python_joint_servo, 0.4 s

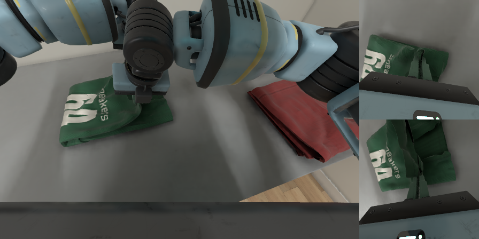R joints 126 7 -84 101 76 -76 82, 480 115 102, 27 35 -90, 26 -92 -28, 4. L joints 133 17 -96 70 -105 99 -110, 661 173 102, 22 38 -90, 37 -89 -28, 6. Torso joints 302. Base. Head 0 56. Camera 217 0 391, 56 0 -83, 0 -100 0
right.servo_j([2.205, 0.124, -1.461, 1.755, 1.334, -1.335, 1.439])
right.gripper.move(0.004)
left.servo_j([2.320, 0.299, -1.678, 1.226, -1.831, 1.730, -1.915])
left.gripper.move(0.006)
torso.move(0.302)
base.move(0.000, 0.000, 0.000)
head.move(0.001, 0.978)

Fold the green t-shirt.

right.servo_j([2.101, 0.244, -1.503, 1.850, 1.222, -1.203, 1.489])
right.gripper.move(0.001)
left.servo_j([2.253, 0.159, -1.746, 1.060, -1.871, 1.741, -1.917])
left.gripper.move(0.007)
torso.move(0.303)
head.move(0.001, 0.976)
